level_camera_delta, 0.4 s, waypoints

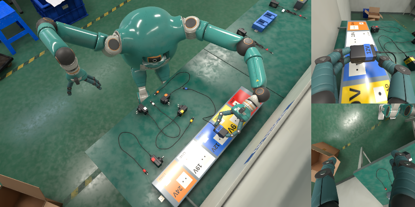R -378 840 576, 0 100 0, 96 0 28, 126, tips 0 -75 146, 12 74 147, -12 74 147. L 291 918 387, -72 45 -53, -59 -1 81, 54, tips 0 36 145, 12 -37 146, -12 -35 146. Base. Camera 1841, -3 86 50, 100 3 0

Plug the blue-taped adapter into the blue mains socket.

R500500500i500500500m500500500 L504512495500499500485t500464487i500531492m500529492
